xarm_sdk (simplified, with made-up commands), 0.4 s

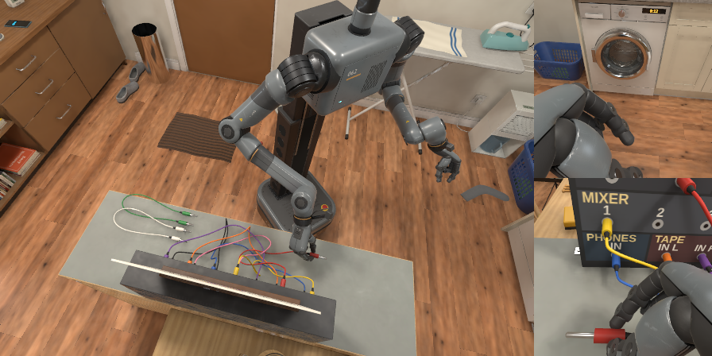R 440 -349 72, 39 31 -87, 41 -90 -13, 2, tips 16 33 123, 24 58 125, 6 45 64, -14 43 58. L 482 239 167, 48 -30 -83, -35 -93 14, 12, tips 17 -27 123, 25 -66 125, 6 -44 75, -13 -40 67. Base. Camera 594 -684 1076, -43 31 -85, 52 85 5
right.set_servo_cartesian([440.0, -349.3, 71.7, -171.2, -28.9, 20.3])
right.set_gripper_position(16)
right.move_thumb(16.4, 33.1, 123.1)
right.move_index(24.5, 57.7, 124.7)
right.move_middle(5.6, 45.0, 64.2)
right.move_ring(-13.5, 42.9, 57.5)
left.set_servo_cartesian([481.8, 239.0, 166.9, 170.3, -33.1, -15.2])
left.set_gripper_position(105)
left.move_thumb(17.2, -26.6, 123.2)
left.move_index(25.2, -66.1, 124.6)
left.move_middle(5.6, -43.8, 74.6)
left.move_ring(-13.1, -40.2, 66.8)
base.move(0.0, 0.0, 0.0)

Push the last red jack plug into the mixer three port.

right.set_servo_cartesian([411.0, -371.5, 95.8, -171.5, -28.9, 3.0])
right.set_gripper_position(0)
right.move_thumb(19.0, 45.8, 119.7)
right.move_index(23.5, 45.2, 120.3)
right.move_middle(5.6, 44.5, 63.6)
right.move_ring(-13.5, 42.9, 56.6)
left.set_servo_cartesian([481.9, 239.1, 166.8, 170.3, -33.1, -15.2])
left.move_thumb(16.7, -26.0, 123.1)
left.move_index(25.3, -66.0, 124.6)
left.move_middle(5.6, -43.7, 73.9)
left.move_ring(-13.3, -39.8, 66.6)
